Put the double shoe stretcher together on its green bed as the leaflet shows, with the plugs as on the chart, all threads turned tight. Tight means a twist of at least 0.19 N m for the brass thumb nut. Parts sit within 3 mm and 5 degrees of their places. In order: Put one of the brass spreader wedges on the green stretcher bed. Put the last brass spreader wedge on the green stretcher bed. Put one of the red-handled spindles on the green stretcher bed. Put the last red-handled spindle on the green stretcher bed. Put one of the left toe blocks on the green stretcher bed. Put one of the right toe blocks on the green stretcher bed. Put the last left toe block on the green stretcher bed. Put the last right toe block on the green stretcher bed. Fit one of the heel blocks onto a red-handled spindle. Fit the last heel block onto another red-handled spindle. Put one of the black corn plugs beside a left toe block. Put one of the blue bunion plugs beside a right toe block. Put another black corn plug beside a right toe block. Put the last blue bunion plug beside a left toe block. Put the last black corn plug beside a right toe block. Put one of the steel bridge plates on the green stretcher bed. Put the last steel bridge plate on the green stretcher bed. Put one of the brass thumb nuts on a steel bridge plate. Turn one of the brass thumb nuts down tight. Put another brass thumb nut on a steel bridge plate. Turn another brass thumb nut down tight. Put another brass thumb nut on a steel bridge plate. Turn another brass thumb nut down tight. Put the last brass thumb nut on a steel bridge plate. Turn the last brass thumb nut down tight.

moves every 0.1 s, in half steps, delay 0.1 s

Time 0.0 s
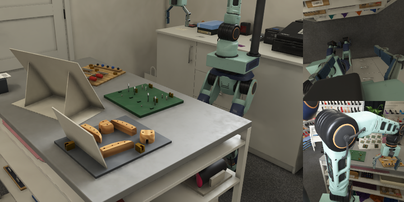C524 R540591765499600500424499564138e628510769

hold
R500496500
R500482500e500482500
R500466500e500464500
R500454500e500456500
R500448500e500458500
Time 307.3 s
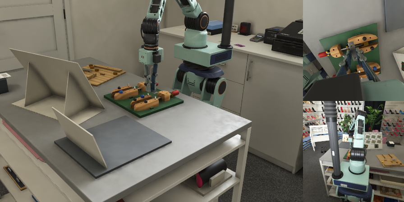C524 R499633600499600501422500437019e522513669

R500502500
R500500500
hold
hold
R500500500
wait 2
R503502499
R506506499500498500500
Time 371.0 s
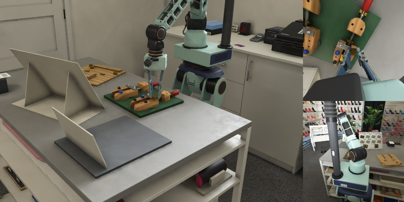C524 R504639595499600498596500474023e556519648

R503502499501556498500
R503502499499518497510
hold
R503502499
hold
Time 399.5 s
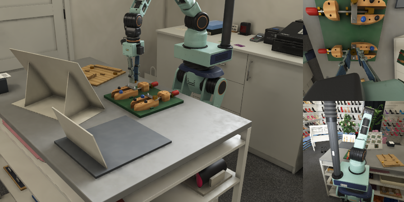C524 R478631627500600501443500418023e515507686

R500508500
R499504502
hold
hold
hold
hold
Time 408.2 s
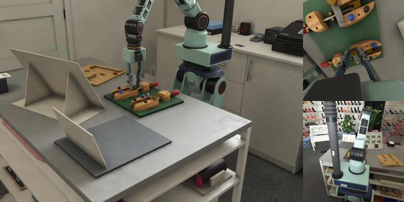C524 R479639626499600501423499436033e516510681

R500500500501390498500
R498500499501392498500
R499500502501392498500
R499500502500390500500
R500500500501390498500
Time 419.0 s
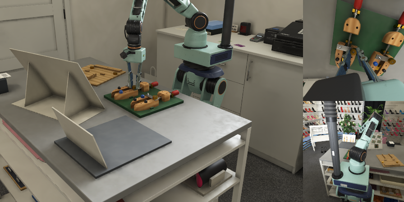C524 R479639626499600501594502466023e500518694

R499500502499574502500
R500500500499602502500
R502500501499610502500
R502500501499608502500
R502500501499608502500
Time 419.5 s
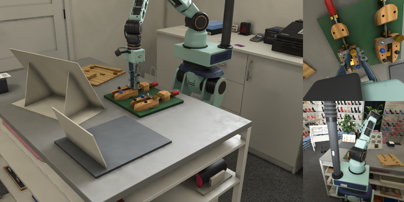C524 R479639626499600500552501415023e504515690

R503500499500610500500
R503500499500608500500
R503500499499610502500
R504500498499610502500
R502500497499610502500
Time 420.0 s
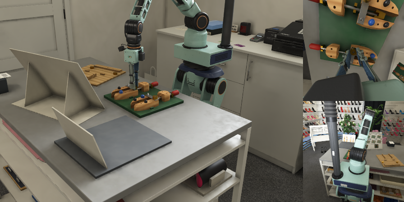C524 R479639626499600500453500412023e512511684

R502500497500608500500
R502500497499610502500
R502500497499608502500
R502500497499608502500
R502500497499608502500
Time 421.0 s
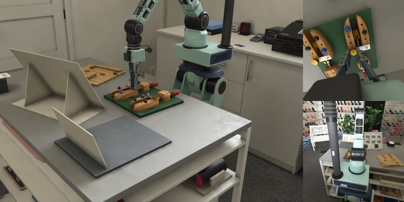C524 R479639627499600500446499584023e526509671

R499502497499610502500
R501502498499610502500
R501502498499608502500
R501502498500608500500
R501502498500610500500
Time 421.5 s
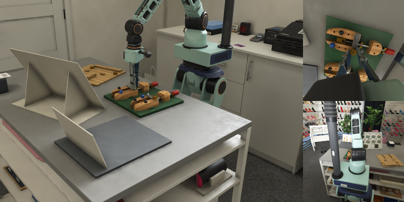C524 R479639626499600500545500589023e533510665

R501502498502610501500
R503502499502608501500
R503502499500608500500
R503502499500610500500
R503502499502610501500
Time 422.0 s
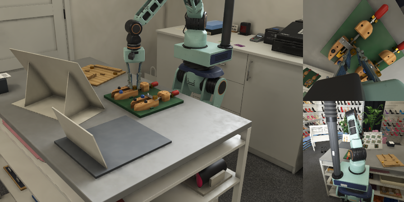C524 R478639626499600500600501507023e540513658

R504502501502610501500
R504502501502608501500
R506502499502608501500
R506502499500580500500e527524472
R506502499500536500510
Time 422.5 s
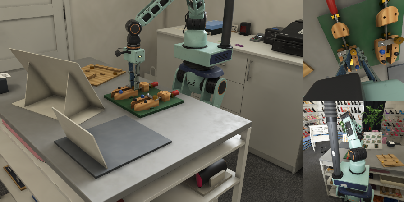C524 R478639626499600500556501417023e547518650

hold
hold
hold
hold
R500502500500470500500
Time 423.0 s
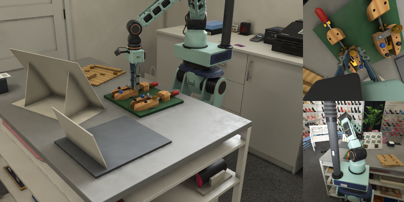C524 R479639626499600500542501409033e550520648

R500502500500426500500
R499502502500398500500
R499500502500394500500
R500498500500422500500
R500498500500464500500
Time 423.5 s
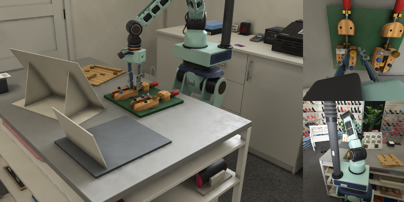C524 R479640626498600500585501447033e545516653

R500500500
hold
hold
R500500500500472500500
R500500500501428498500
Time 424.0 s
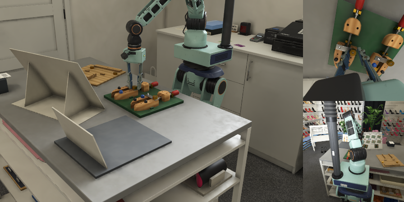C524 R479639626498600500596502473033e544516654

R500500500501400498500
R498500499500392500500
R500500500500390500500
R499498502500388500500
R499498502499390497500
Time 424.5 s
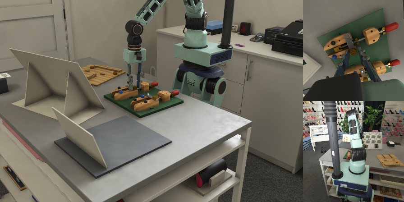C524 R479639626498600501577501563033e538512660

R500498500499392497500
R500500500500392500500
R500500500500392500500
R500500500501392498500
R498500499501390498500
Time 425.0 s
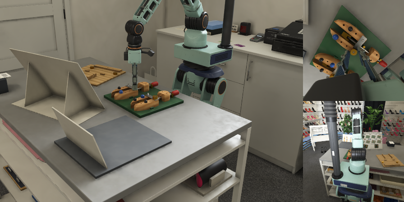C524 R479639626498600501496499600033e530510667

R500500500500392500500
R500498500500390500500
R500500500501390498500
R500500500501390498500
R499500502501392498500
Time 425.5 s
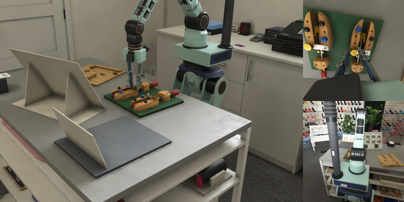C524 R479639626498600501407498536033e523509673

R499500502501392498500
R500500500501390498500
R500500500501390498500
R500500500501392498500
R500500500498392499500
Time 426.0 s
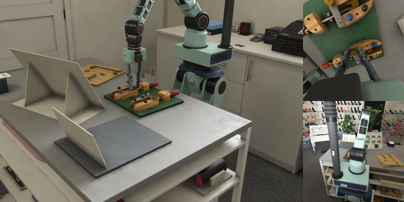C524 R479639626499600501421500439033e516510680

R500500500498390499500
R499500502501390498500
R500500500503390499500
R500500500501392498500
R500500500501390498500
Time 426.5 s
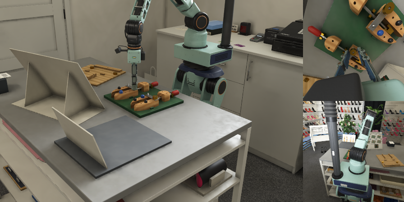C524 R479639626499600501513501401033e509513687

R497500501500392500500
R500500500500392500500
R500500500501390498500
R500500500501420498500
R498500499500462500500e484512514
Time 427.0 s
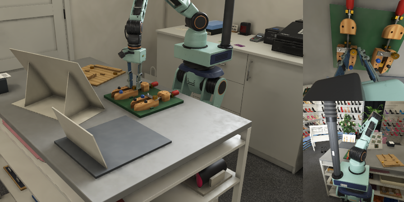C524 R479639626498600501591502458033e501517693

R500500500500492500500
hold
R500500500500502500480
hold
hold
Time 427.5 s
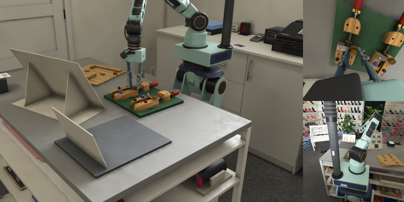C524 R479639626498600500594502466031e499519695

hold
hold
hold
hold
R500500500500528500500
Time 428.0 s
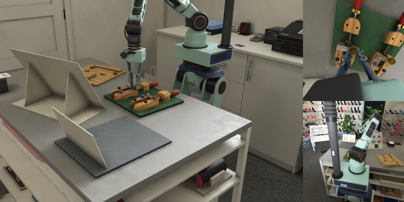C524 R479639626499600500594502466023e499518695

R500500500500572500500
R500502500499598502500
R500502500499604502500
R500502500499606502500
R500502500499606502500
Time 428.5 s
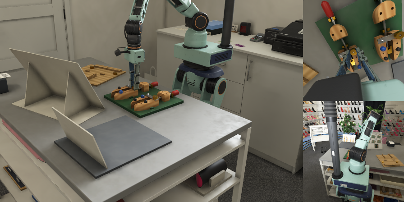C524 R479639626499600500554501416023e503515691

R501502498499606502500
R501502498499608502500
R501502498499606502500
R501502498499606502500
R501502498499604502500
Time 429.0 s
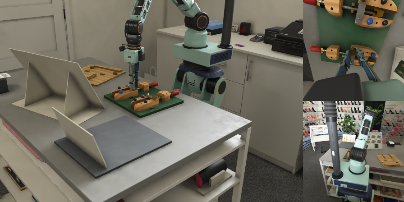C524 R479639626499600500449500414023e511512685

R502502497499608502500
R502502497499608502500
R502502497499604502500
R502502497499606502500
R502502497499606502500
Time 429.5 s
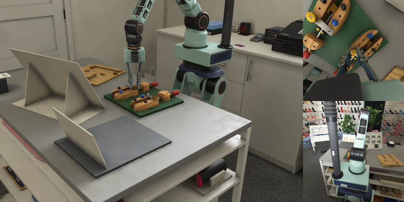C524 R479639626499600501401499487023e518510678

R502502497499604502500
R502502497499606502500
R502502497499606502500
R502502497499604502500
R502502497499606502500
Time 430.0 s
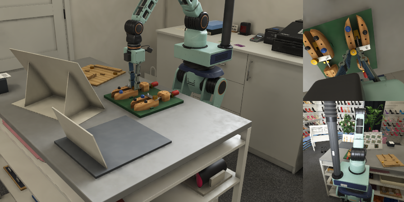C524 R479639626499600500444499583023e525509672

R502502497500606500500
R502502497500606500500
R501502498500608500500
R501502498502604501500
R501502498502606501500
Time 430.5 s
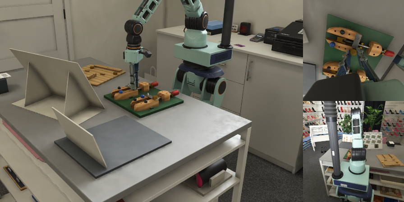C524 R479639626499600500541500591023e531510666

R501502498500586500500
R501502498500558500500
R503502499502538501500
R503502499502534501500
R503502499500534500500
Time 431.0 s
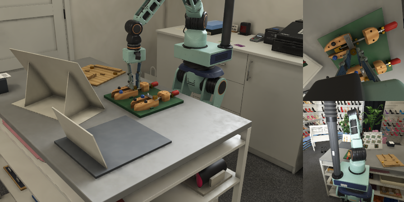C524 R479639626499600501587501550023e536512661

R503502499500534500500
R503502499500534500500
R503502499500534500500
R503502499500528500500
R503502499500518500500
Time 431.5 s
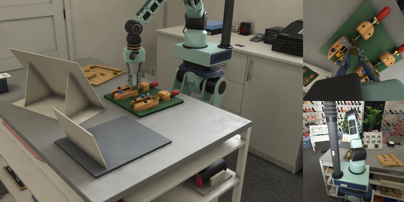C524 R478639626499600501598501520023e539513659

R503502499500514500500
R503502499500512500500
R503502499500512500500
R500500500500496500500
R500500500500492500500
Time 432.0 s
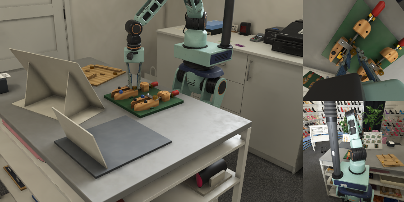C524 R478639626499600501600501508023e540513658

hold
hold
hold
R503500499500508500500
R503498499498518499500
R503498499498524499500
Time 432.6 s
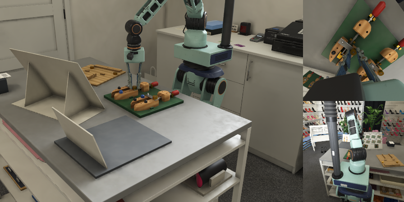C524 R478639626499600501600501507023e540513658

R503498499500524500500
R503498499500516500500
R503498499500508500500
hold
hold
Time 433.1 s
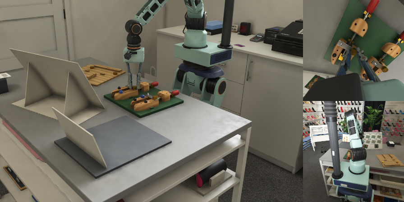C524 R478639626499600500600501494023e541514657

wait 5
R503498499500500500511
hold
hold
hold
R500496500
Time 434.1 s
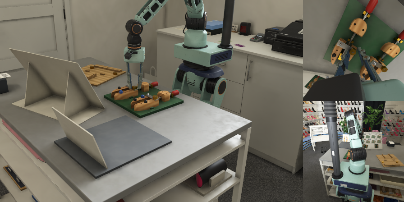C524 R479639626499600500600501494034e541513657

R500486500
R497470505
R491456513
R481454529500490500500
R472468544501468498500
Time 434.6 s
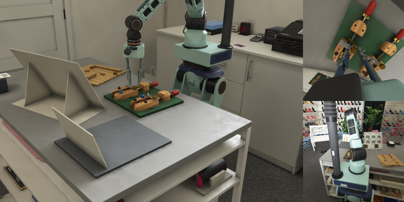C524 R478633627498600500600502494034e542510660

R459484559501450498504
R447496578500438500500
R438502591498434499500
R434504598498432499500
R436504595500434500500
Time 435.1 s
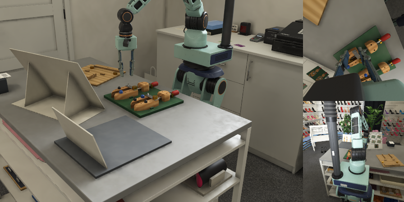C524 R468628643499600500594501534038e533506671

R437504593500434500500
R437502593500434500500
R436504595500434500500
R435504596499432502500
R436504595499432502500
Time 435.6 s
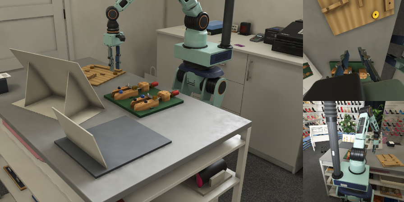C524 R448630672500600500551500586038e518507684

R436504595500432500500
R435504596500432500500
R437504593499434502500
R436504595499434502500
R436504595499434502500
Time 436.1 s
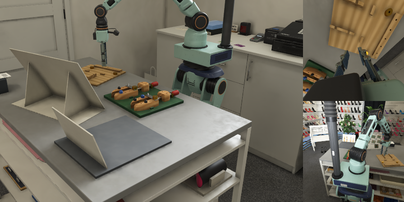C524 R431631698500600500489500599038e504512700

R436504595499432502500
R437504593499434502500
R439504589501436503500
R445506581501438503500
R458508561499448502500
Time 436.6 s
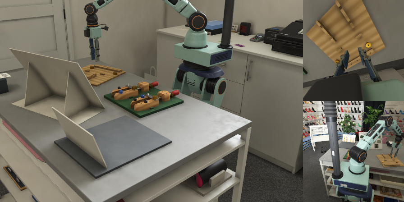C524 R414632724500600500433500574038e492522718

R471510545499462502500
R477516535502478501500
R483520527
R491518511501498503500
R496512502
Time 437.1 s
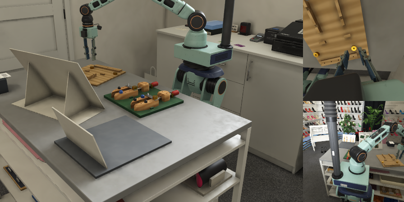C524 R406635736501600500414501550038e486532726

R500506500
hold
hold
hold
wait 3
R503510499
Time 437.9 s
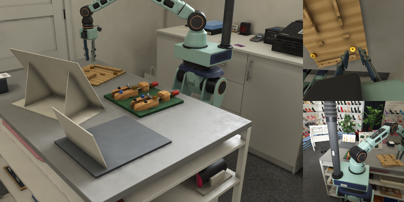C524 R405637737500600500413500550038e486533726

R507520500
R507528500500502500500
R504532501
R502534501
R502532501
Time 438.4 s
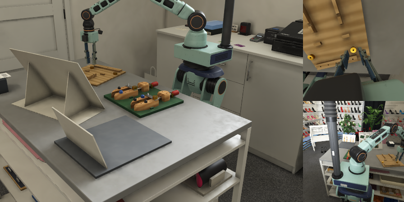C524 R406643737499600500414499551038e485534726

R500524500
R500516500
R500508500
hold
hold
